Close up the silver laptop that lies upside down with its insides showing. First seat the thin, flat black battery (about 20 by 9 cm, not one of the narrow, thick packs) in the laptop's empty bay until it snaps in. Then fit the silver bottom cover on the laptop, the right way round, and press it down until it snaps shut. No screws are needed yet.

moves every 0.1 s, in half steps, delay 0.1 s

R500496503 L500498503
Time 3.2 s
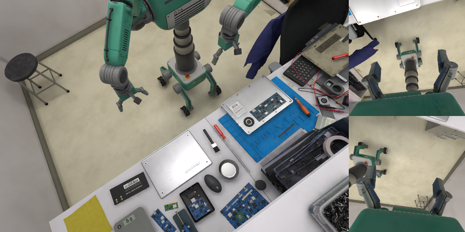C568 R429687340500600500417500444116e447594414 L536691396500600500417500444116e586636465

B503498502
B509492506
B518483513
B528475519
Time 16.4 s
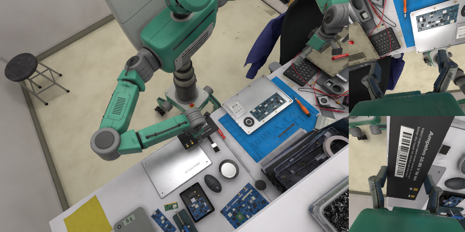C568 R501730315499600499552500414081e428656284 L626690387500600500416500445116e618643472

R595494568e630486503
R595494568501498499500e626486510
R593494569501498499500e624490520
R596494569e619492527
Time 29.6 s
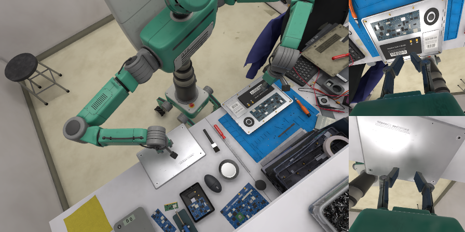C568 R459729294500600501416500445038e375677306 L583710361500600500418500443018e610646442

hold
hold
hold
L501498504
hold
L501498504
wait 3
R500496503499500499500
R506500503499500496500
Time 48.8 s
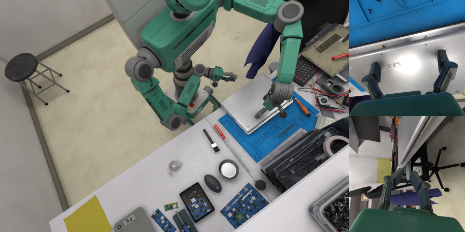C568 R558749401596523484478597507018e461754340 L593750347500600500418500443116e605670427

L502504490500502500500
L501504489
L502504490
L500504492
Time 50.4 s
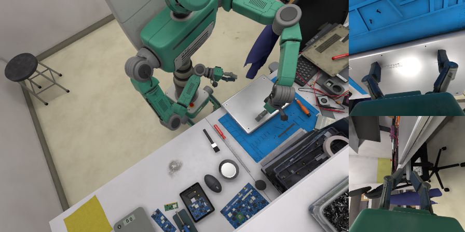C568 R557749401596523484478597507018e461754340 L594750343500600499417500444116e603672424

L498504504
L497502508
L494502511
L494502511
L492502510
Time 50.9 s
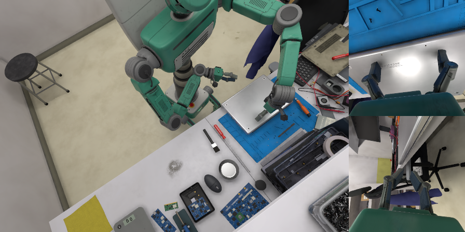C568 R558749401596523484478597507018e461754340 L594750344500600499417500444116e604671425

L495502507
hold
hold
R500498500500500500540 L498478504
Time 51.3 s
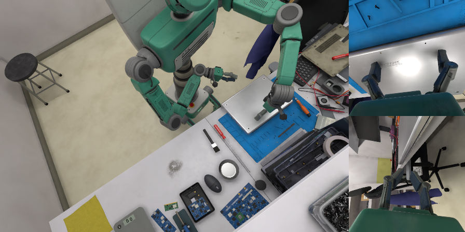C568 R558749401596523484478597507018e461754340 L593750345500600500417500444116e604671425

R499498501500500500540 L497450506
R499496501499500499540 L491418514
R499496501499500499540 L480406529
R499498501500500500540 L471406545
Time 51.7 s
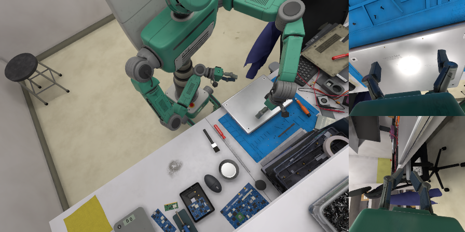C568 R558749401596522484478597507031e461754340 L592739347500600500417500444116e606663429

R499498501500500500540 L466414555
R499498501500500500540 L466424555
R499498501500500500540 L469436550
R500498500500500500540 L474450540
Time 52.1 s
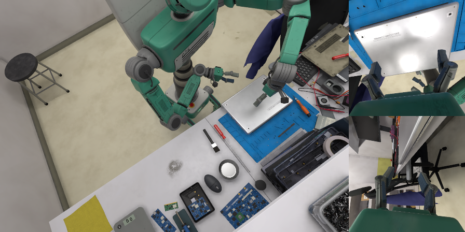C568 R558749401596523484478597507063e461754340 L585722357501600499417500444116e610652438

R500498500500500500540 L480462529
R497498500500500500519 L488478516
L494490505
hold
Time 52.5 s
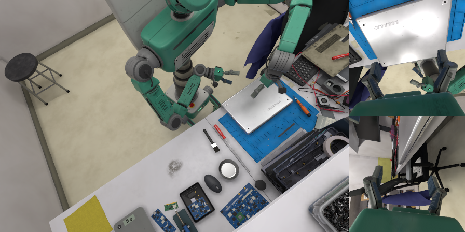C568 R558749401596523484478597507103e461754340 L582716362500600499417500444116e610649441

hold
R499496501
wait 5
L496496498
hold
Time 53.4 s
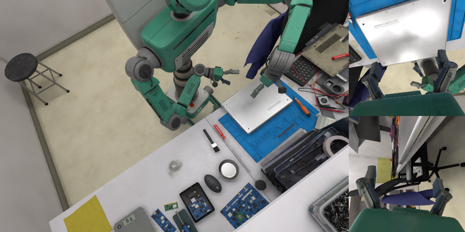C568 R558749401596523484478597507116e461754340 L582716362500600500417500444116e610649441

hold
hold
hold
hold
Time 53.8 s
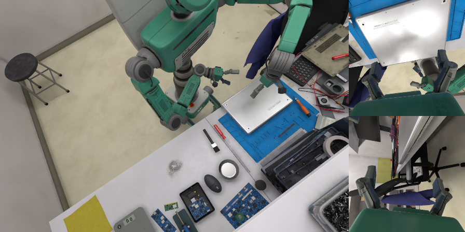C568 R558749401596523484478597507116e461754340 L582716362500600500417500444116e610649441

hold
hold
hold
hold
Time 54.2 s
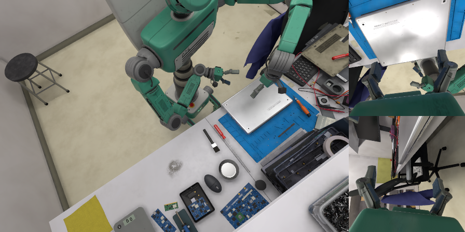C568 R558749401596523484478597507116e461754340 L582716362500600500417500444116e610649441

hold
hold
hold
hold
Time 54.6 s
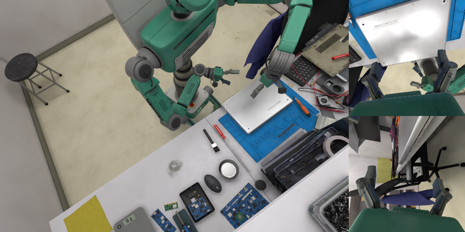C568 R558749401596523484478597507116e461754340 L582716362500600500417500444116e610649441

done
